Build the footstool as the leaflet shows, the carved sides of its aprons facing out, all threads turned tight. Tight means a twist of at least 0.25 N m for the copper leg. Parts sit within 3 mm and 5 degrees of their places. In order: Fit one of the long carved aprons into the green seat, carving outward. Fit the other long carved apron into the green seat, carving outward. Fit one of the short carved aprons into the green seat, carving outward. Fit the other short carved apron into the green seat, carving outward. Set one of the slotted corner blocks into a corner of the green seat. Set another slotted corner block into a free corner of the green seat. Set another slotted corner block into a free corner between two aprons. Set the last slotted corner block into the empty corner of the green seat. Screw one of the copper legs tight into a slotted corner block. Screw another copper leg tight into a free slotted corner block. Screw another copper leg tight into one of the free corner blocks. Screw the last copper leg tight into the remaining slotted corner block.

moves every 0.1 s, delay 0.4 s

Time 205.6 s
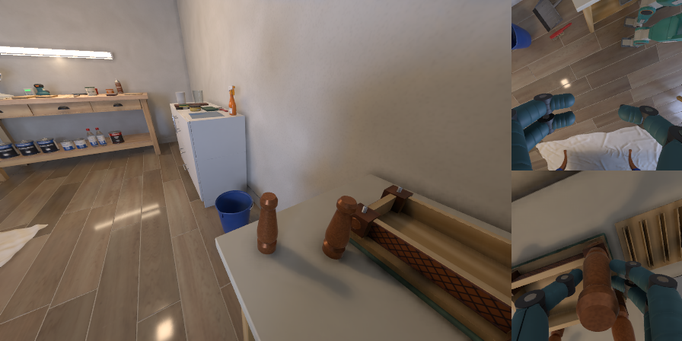C528 R614543289500600500522500402031t500475646i512524647m488523646e639458222 L425492290500600500504500400048t500533630i512468631m488468630e371447241 E500528

R500500500500503500500t500526490i500482494m500484494
R500500500500512500500m500484494
R500500499500524500500t500526489i500481493m500481493
R500500499500540500500
R500500499500552500500t500527488i500479492m500481492
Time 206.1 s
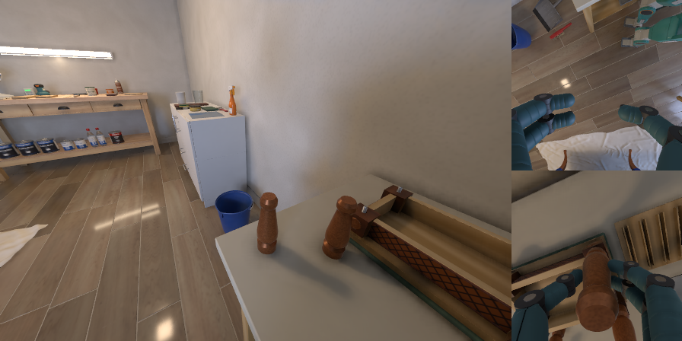C528 R614543288500600500520500402027t500476645i512521646m488520646e639458222 L425492290500600500504500400048t500533630i512468631m488468630e371447241 E500528

R500500499500557500500t500530486i500477491m500478491
R500500499500558499500t500531485i500476490m500477490
R500500499500558499500e499497500
R500500499501558500500 Le501496499
R500500499501559500500
